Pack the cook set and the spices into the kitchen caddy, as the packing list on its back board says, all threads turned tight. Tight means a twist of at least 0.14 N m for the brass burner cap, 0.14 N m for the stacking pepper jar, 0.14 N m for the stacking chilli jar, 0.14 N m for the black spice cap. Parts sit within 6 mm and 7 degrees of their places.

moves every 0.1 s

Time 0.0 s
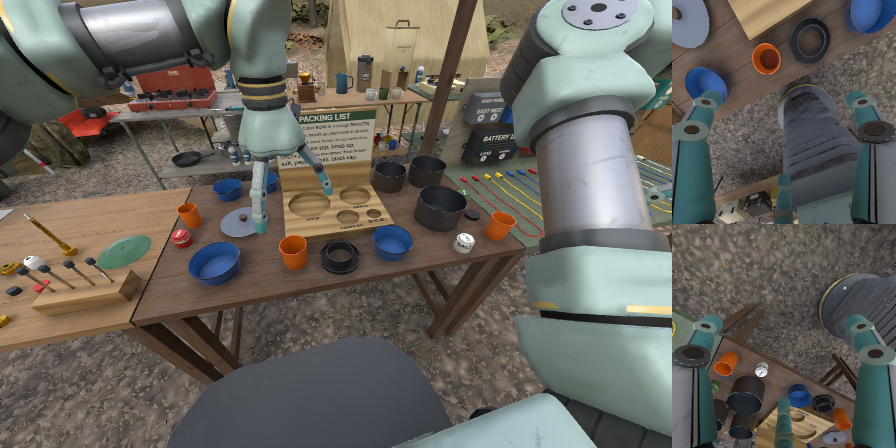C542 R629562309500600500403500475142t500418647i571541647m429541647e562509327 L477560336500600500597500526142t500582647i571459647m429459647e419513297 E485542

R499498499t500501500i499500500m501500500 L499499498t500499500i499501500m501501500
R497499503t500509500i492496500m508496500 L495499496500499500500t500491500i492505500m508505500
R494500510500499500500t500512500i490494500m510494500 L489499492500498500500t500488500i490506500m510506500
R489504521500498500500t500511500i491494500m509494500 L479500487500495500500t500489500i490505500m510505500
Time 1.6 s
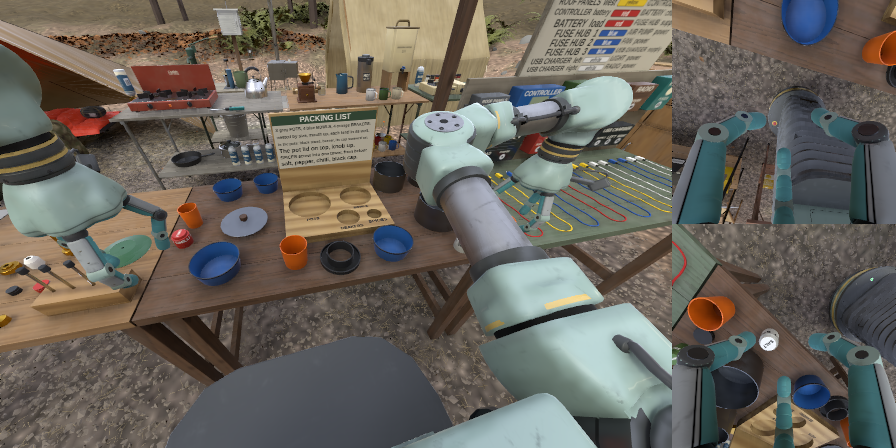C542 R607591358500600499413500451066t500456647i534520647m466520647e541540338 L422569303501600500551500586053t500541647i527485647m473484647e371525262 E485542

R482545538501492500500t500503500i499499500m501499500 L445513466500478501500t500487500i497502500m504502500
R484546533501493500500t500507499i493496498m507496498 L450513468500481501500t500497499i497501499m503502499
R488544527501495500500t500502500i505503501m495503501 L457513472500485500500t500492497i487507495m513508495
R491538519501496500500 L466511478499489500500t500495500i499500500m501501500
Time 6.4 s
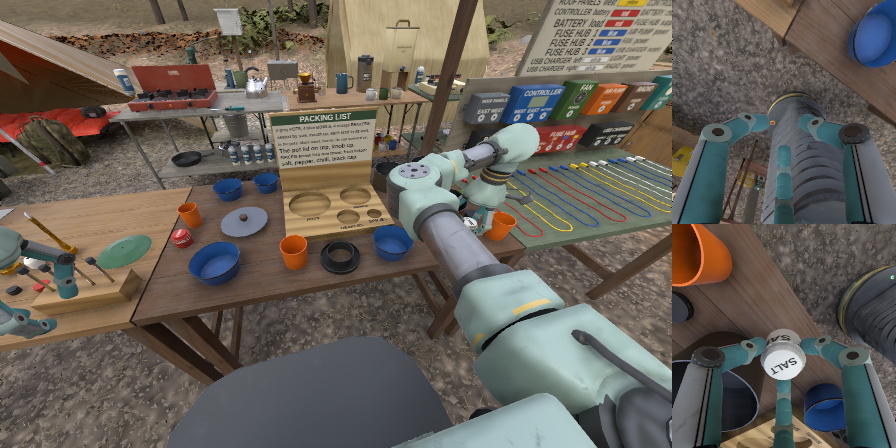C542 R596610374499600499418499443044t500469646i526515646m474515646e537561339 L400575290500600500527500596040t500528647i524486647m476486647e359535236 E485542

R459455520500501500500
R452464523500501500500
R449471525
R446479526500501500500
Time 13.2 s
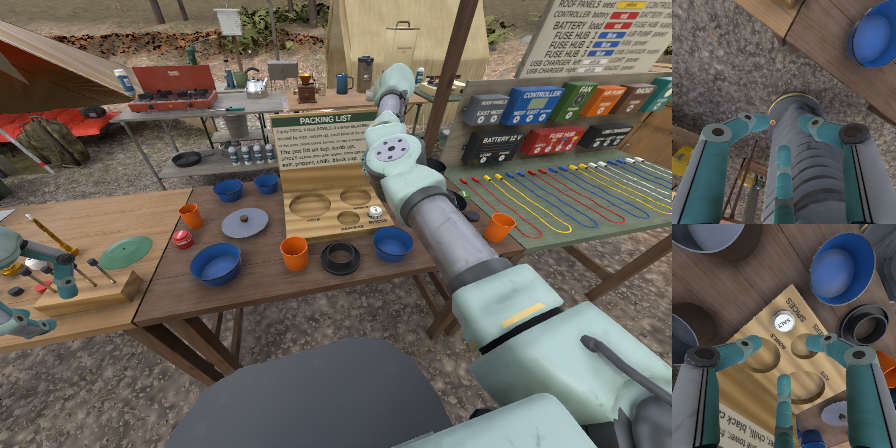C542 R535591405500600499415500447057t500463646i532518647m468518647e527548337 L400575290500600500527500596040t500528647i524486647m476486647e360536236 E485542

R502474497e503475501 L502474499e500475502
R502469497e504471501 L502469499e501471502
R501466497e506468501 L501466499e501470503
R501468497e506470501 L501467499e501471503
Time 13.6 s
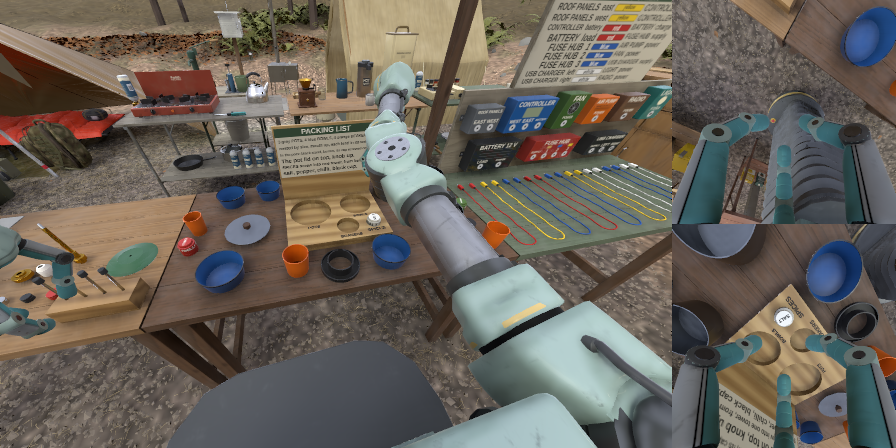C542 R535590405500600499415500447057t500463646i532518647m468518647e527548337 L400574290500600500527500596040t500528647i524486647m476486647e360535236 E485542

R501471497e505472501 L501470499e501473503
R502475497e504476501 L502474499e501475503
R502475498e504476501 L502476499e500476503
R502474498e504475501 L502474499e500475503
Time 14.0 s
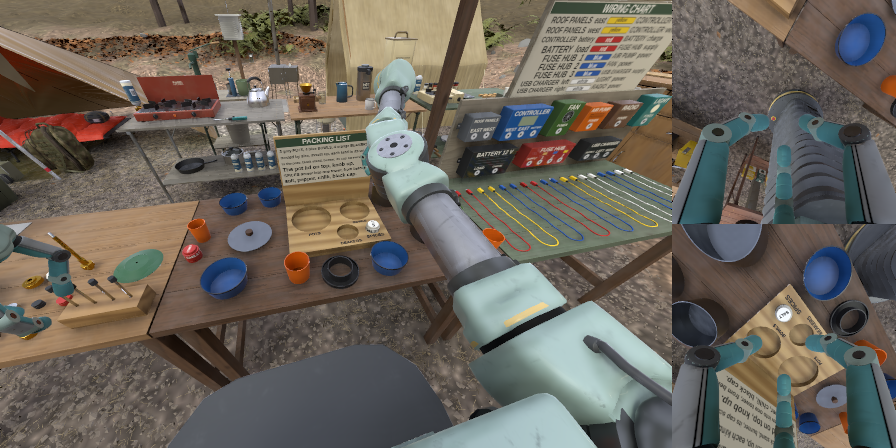C542 R535589405500600499415500447057t500463646i532518647m468518647e528547337 L400573290500600500527500596040t500528647i524486647m476486647e360535236 E485542

R502473497e504473501 L501472499e500473503
R502472497e504473501 L501471499e500472502
R501472497e503472501 L501471499e500472502
R501471497e503472501 L501471499e500472503
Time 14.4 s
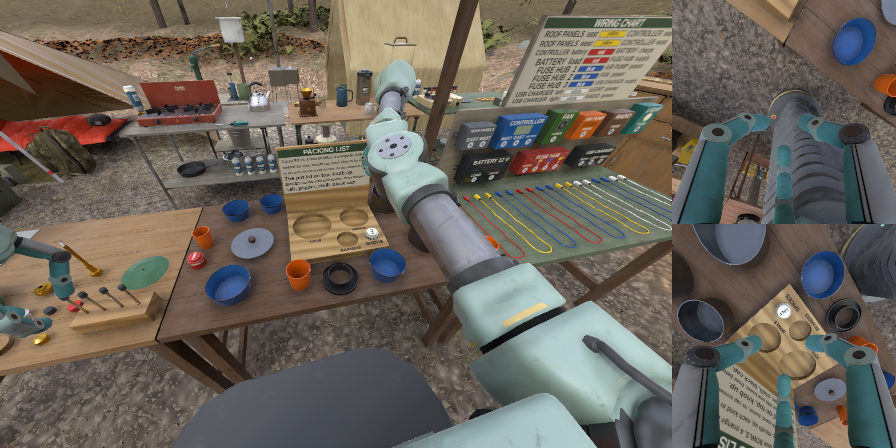C542 R535589405500600499415500447057t500463646i532518647m468518647e528547337 L400574290500600500527500596040t500528647i524486647m476486647e360535236 E485542

R501470497e504471501 L502470499e501471503
R502472497e504473501 L502472499e501473503
R502473497e504474501 L502473499e501474503
R502474497e504475501 L501474499e500475503
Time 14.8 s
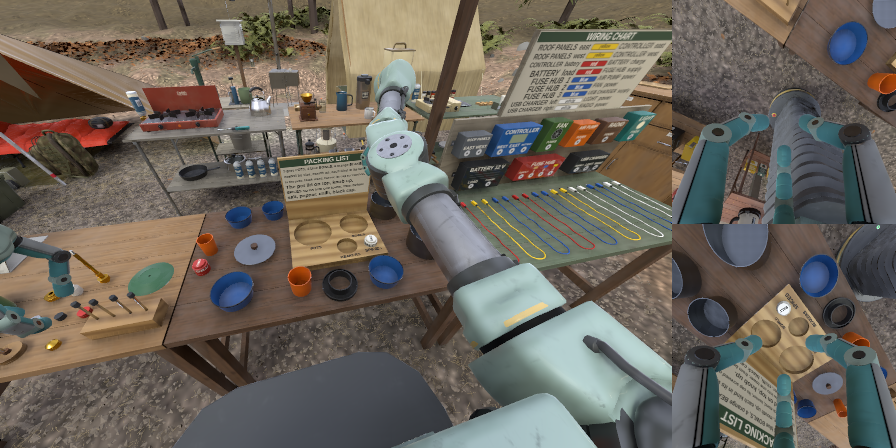C542 R535589405500600499415500447057t500463646i532518647m468518647e528547337 L400574289500600500527500596040t500528647i524486647m476486647e360535236 E485542

R502472497e504473501 L501472500e500473503
R502473497e504473501 L501472499e500472503
R502472497e504472501 L502471499e500472503
R501474497e503473501 L502473499e500473503
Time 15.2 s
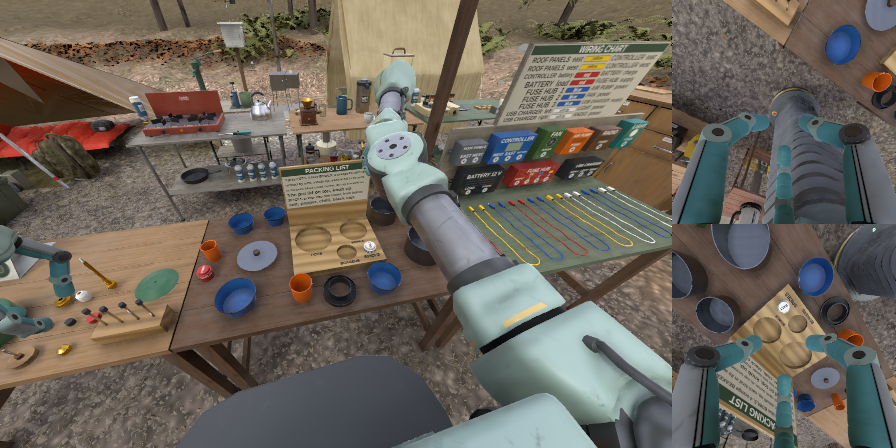C542 R535589405500600499415500447057t500463646i532518647m468518647e528546337 L400574290500600500527500596040t500528647i524486647m476486647e360534236 E485542

R501477497e502476501 L502477499e500475502
R501483497e502482501 L501483499e500481502
R502490497e503489501 L501489499e500488502
R502495497
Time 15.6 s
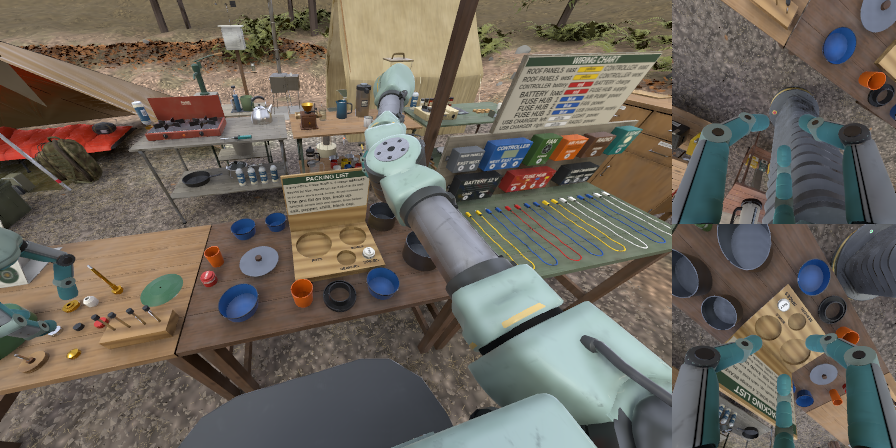C542 R535591405500600499415500447057t500463646i532518647m468518647e527549337 L400576290500600500527500596040t500528647i524486647m476486647e360536235 E485542

hold
hold
hold
hold
hold
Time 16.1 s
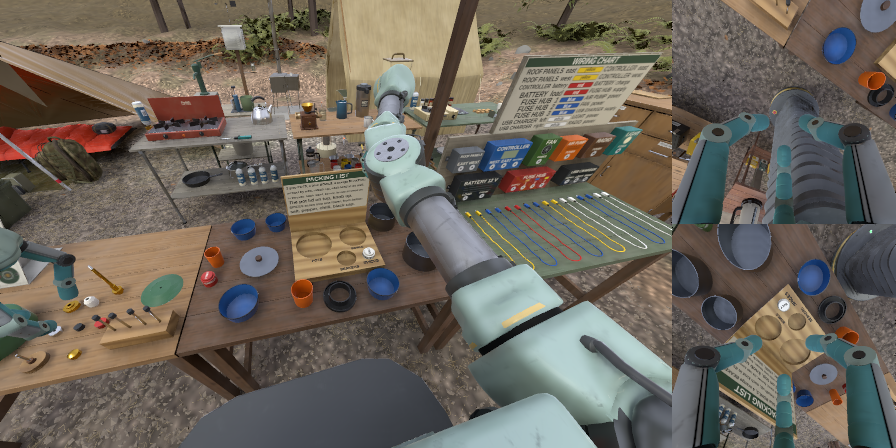C542 R535591405500600499415500447057t500463646i532518647m468518647e527549336 L400576290500600500527500596040t500528647i524486647m476486647e360536235 E485542

B501494506
B504484517
B507472530
L507497502500500501500 B510462541
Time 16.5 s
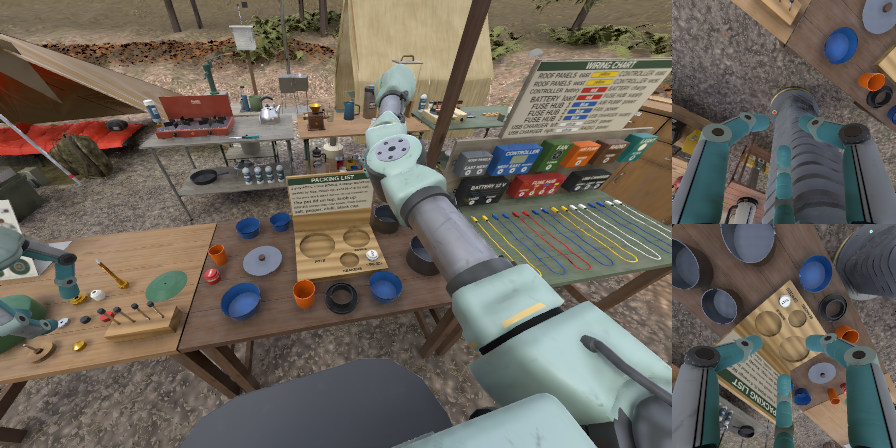C542 R537590405501600500415500447057t500463646i532518647m468518647e530549338 L401576290501600500527500596040t500528647i524486647m476486647e362535237 E485542

B512453550
B514446558
B516441563
B518438567
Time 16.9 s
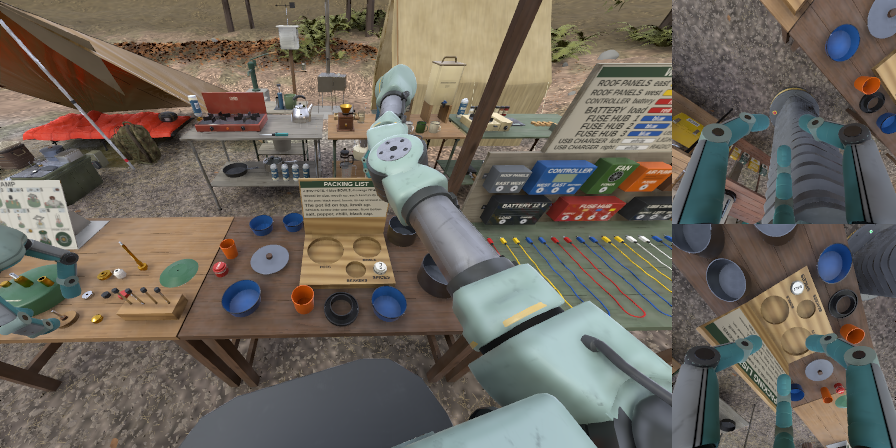C542 R536591405500600499415499447057t500463646i532518647m468518647e528549337 L401575290500600500527500596040t500528647i524486647m476486647e360535237 E485542

B519437569
B518438568
B517441564
B515446558
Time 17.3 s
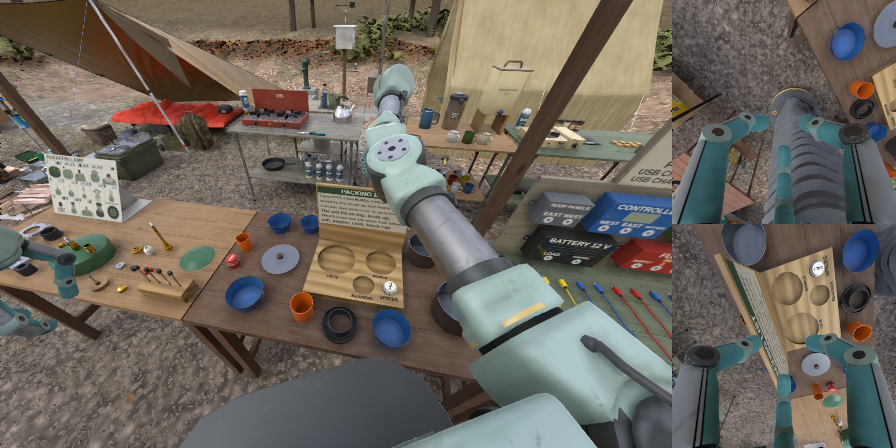C542 R535591405500600499415500447057t500463646i532518647m468518647e527548337 L400576290500600500527500596040t500528647i524486647m476486647e359536236 E485542

B512452551
B510461542
B507472531
B504483519
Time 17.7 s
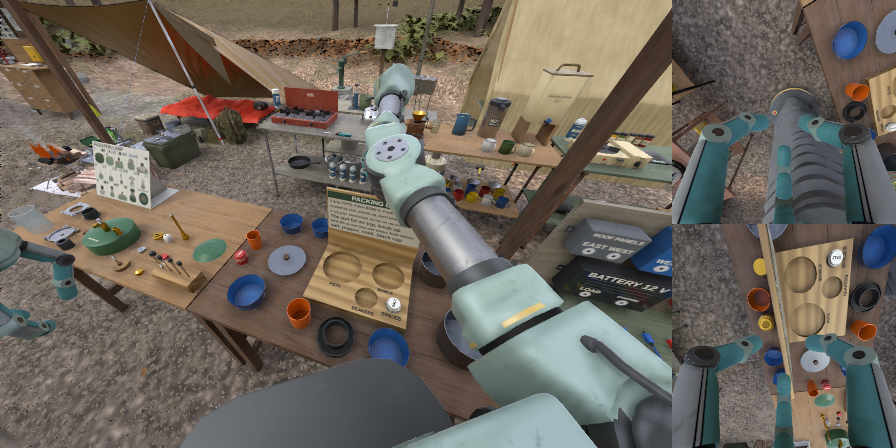C542 R535591404500600499415499447057t500463646i532518647m468518647e525548337 L400575289499600500527500596040t500528647i524486647m476486647e359536234 E485542

hold
hold
hold
hold
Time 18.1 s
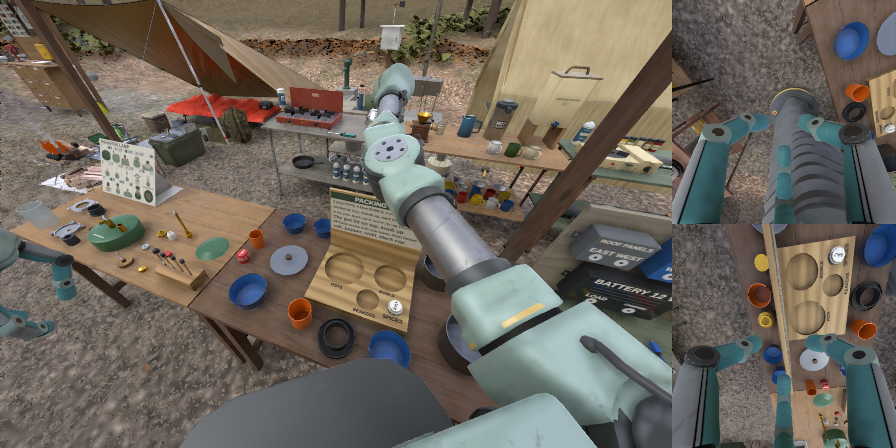C542 R535591404500600499415500447057t500463646i532518647m468518647e527548336 L400576289500600500526500596040t500528647i524486647m476486647e360536235 E485542

hold
hold
Rt500499500i501501500m499501500
R501499497t500486503i512507502m488507502
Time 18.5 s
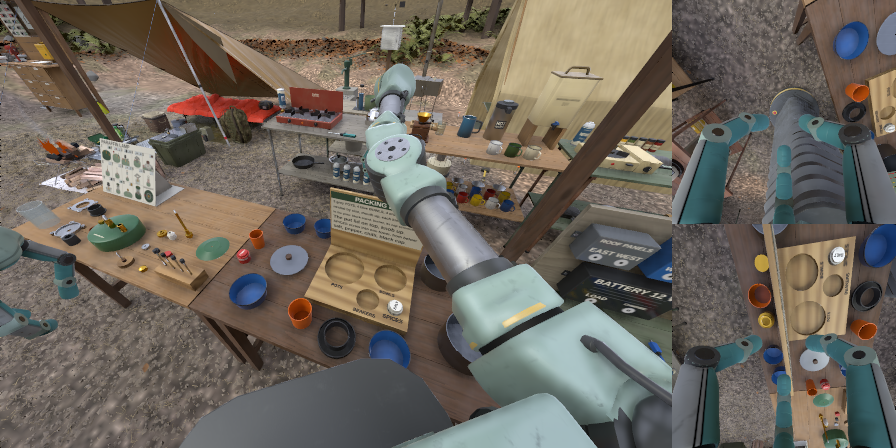C542 R536591405500600499415500447057t500463646i532518647m468518647e527548336 L400575290500600500527500596040t500528647i524486647m476486647e359535236 E485542

Rt500462500i534520500m466519500
Rt500442488i548528491m450529490
Rt500446479i550529480m452527482
Rt500466482i533519481m467519481
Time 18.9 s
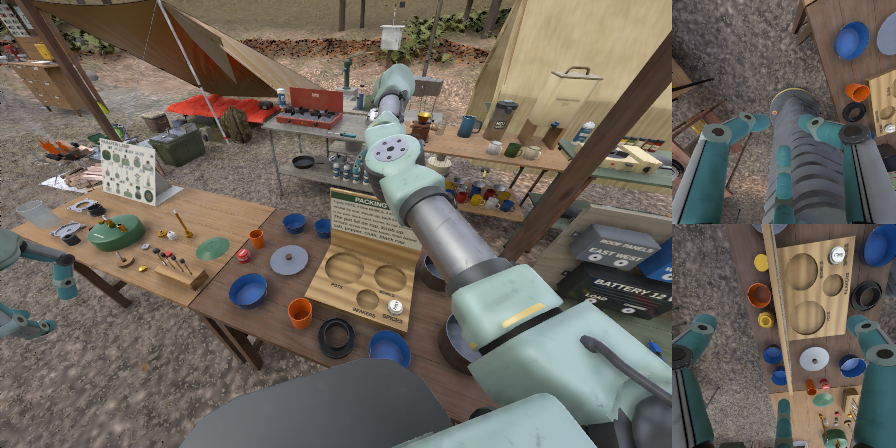C542 R535591405500600499415500447142t500406638i579546641m421546641e527548337 L400576290500600500527500596040t500528647i524486647m476486647e360536235 E485542

Rt500485489
hold
Rt500494494
Rt500499498
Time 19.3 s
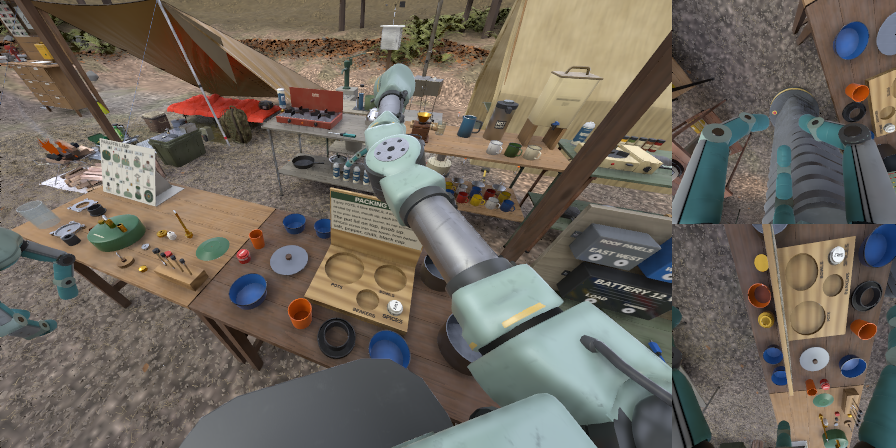C542 R535591405500600499415500447142t500392628i595555629m405555629e527548336 L400575290500600500527500596040t500528647i524486647m476486647e360535235 E485542

R502498495
R507499489
R514501481t500506505i494497504m506497504
R523505470t500512511i488493509m512494508
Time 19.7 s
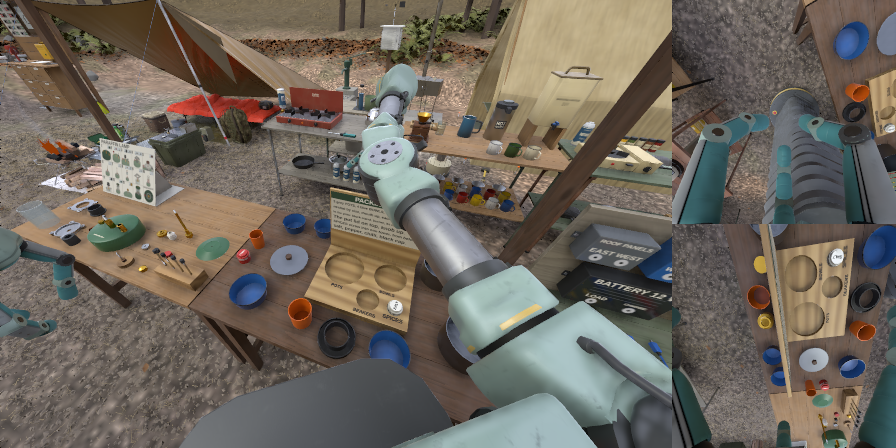C542 R536591403500600500415500447142t500392627i595555629m405555629e523550335 L400576290500600500527500596040t500528647i524486647m476486647e360536235 E485542

R529509461t500512510i489493508m510494507
R534514452t500512509i490494508m509495507
R538518448t500506504i494497504m506496505
R540522445t500501501i498499501m503498502
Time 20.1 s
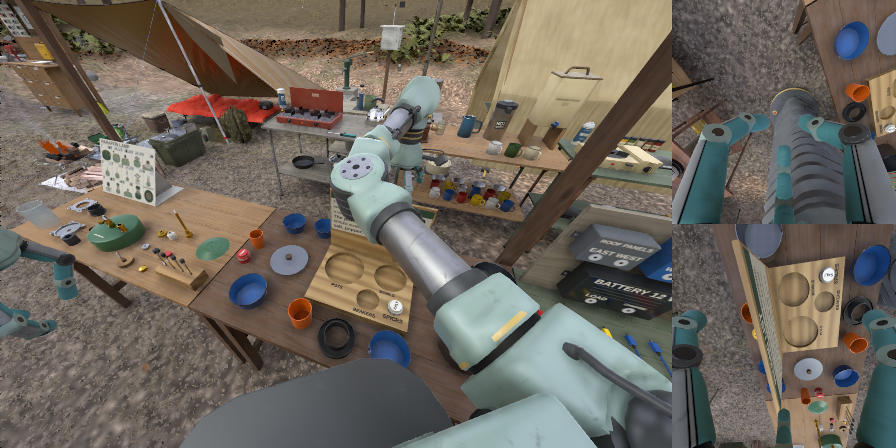C542 R547595388499600500415500447142t500407640i581547640m418547639e511555331 L400575290500600500527500596040t500528647i524486647m476486647e360536235 E485542

R541523446t500504502i494497503m507496504
R540525447t500500499i501500500m502499501
R540527448t500503501i497498502m505497503
R539528448t500505502i493496504m509495504
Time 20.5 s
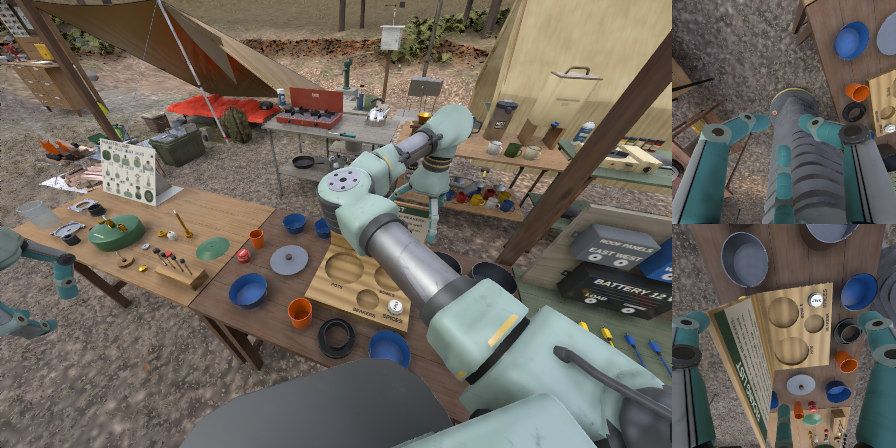C542 R560604370500600500415500447142t500409640i579546641m422545642e507559328 L400575290500600500527500596040t500528647i524486647m476486647e360535236 E485542

R538529449t500508504i489494505m511494505
R537530450t500498500i503502499m496503498
R537531451t500495498
R537533451
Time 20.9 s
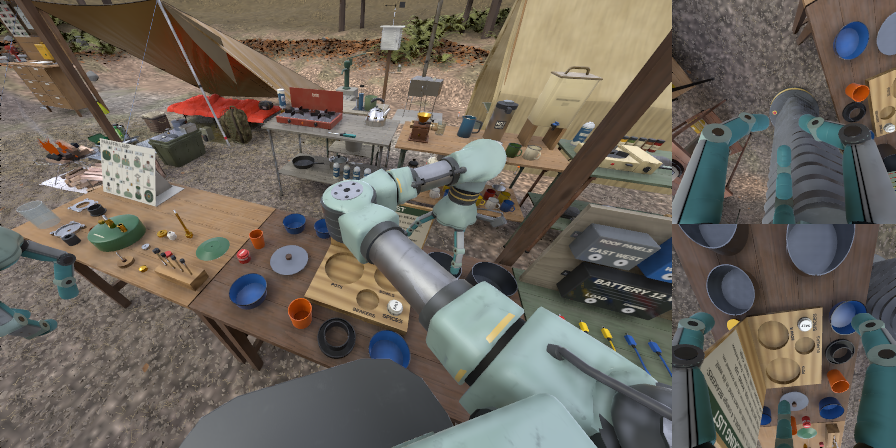C542 R571613355500600500415500447142t500412643i575543643m426543644e509565329 L400575290500600500527500596040t500528647i524486647m476486647e360536236 E485542

R537535452
R535537453
R535539454
R534541455500500500500
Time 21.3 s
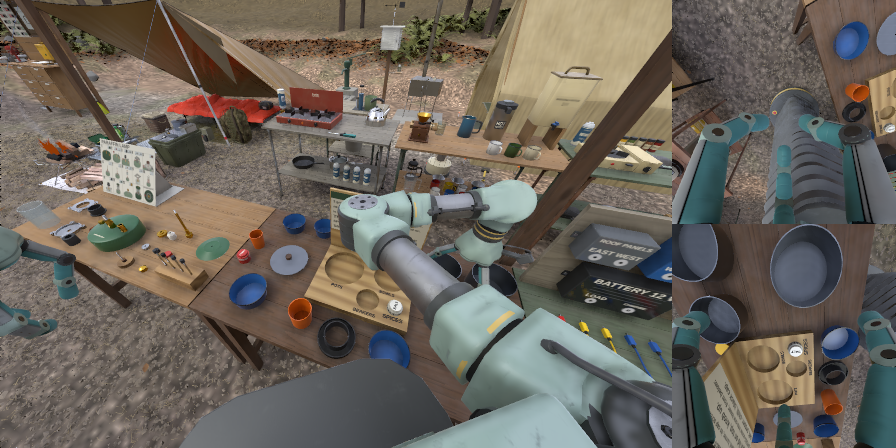C542 R585627337500600500415500447142t500408641i579546641m422546641e516574331 L400575290500600500527500596040t500528647i524486647m476486647e360536236 E485542

R532543457
R530546459
R528547463
R524546469
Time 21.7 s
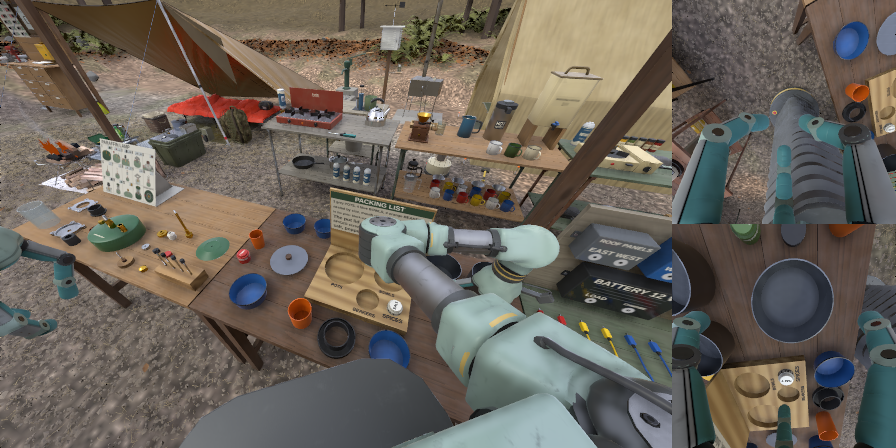C542 R595643323500600500415500447142t500408641i579546641m421546641e526588331 L400575290500600500527500596040t500528647i524486647m476486647e359536236 E485542

R518542476
R512534483
R508525489
R504514494
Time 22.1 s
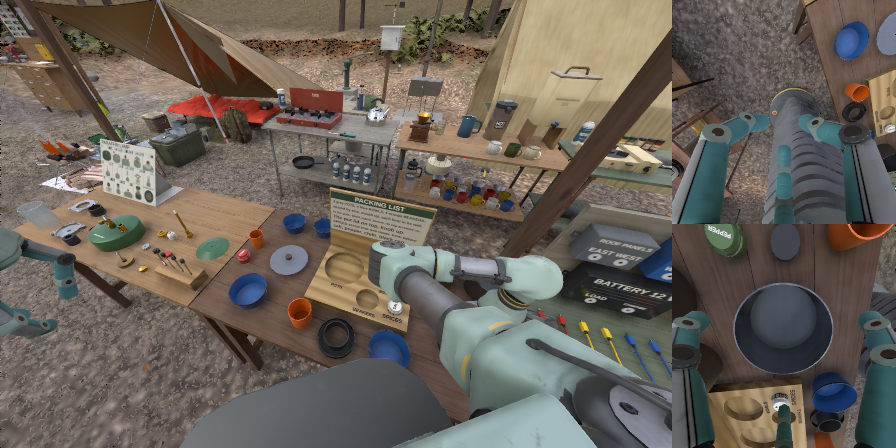C542 R599655317500600500415500447142t500408641i579546641m421546641e531601326 L400575290500600500527500596040t500528647i524486647m476486647e359536236 E485542

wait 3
R501499499
hold
hold
R500499500
hold
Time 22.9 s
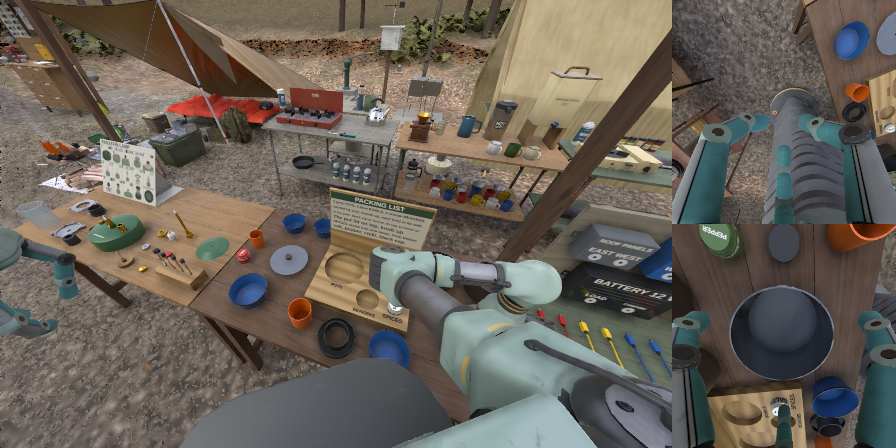C542 R600658316500600500415500447142t500408641i579546641m421546641e531602326 L400575290500600500527500596040t500528647i524486647m476486647e359536236 E485542

hold
hold
R501506501
R501513502500500501500
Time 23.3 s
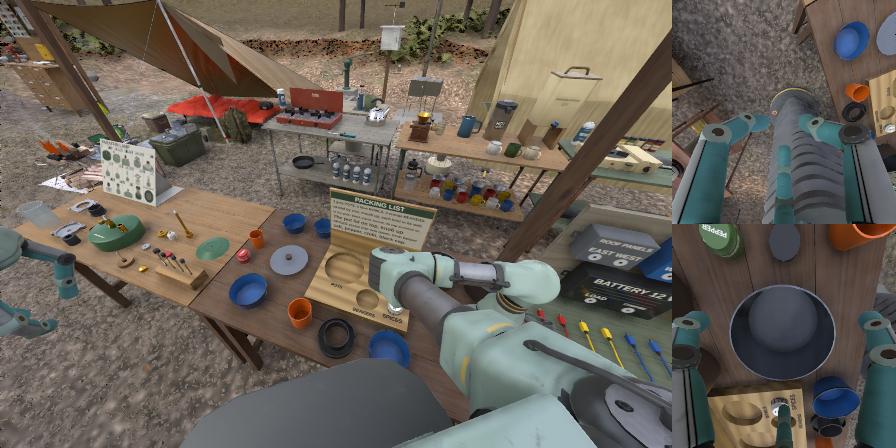C542 R600659317500600500415500447142t500408641i579546641m421546641e531603325 L400575290500600500527500596040t500528647i524486647m476486647e359536236 E485542

R501521502
R501526501
R501525500
R501522499
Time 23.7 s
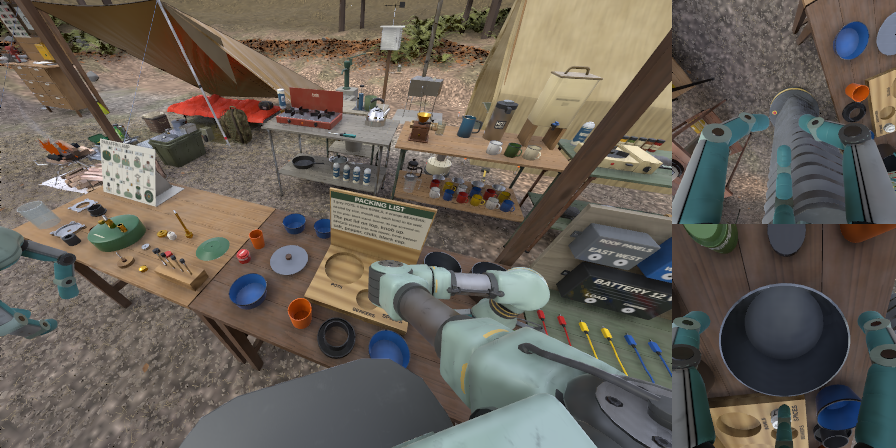C542 R600666318499600500415499447142t500408641i579546641m421546641e531609321 L400575290500600500527500596040t500528647i524486647m476486647e359536236 E485542

R501517499
R501512499
R501507499
hold
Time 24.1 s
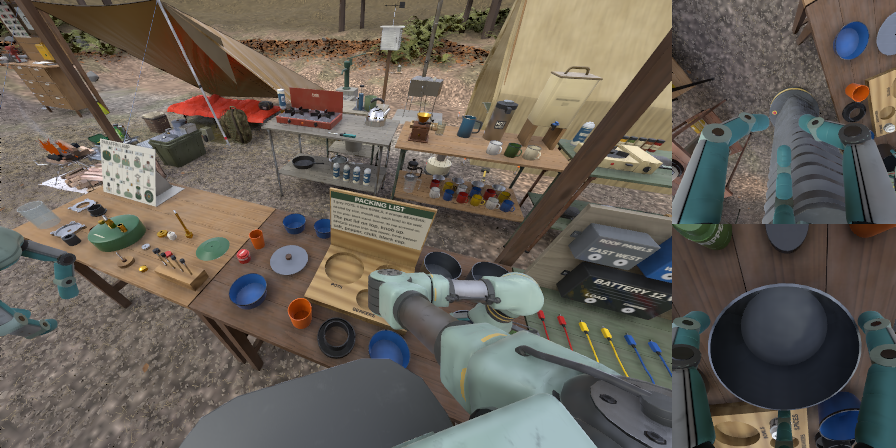C542 R600671318499600500415499447142t500408641i579546641m421546641e531613318 L400575290500600500527500596040t500528647i524486647m476486647e359536236 E485542

hold
Rt500506504i495497504m503498503
Rt500513506i488493505m510494505
Rt500512505i487493505m511493505
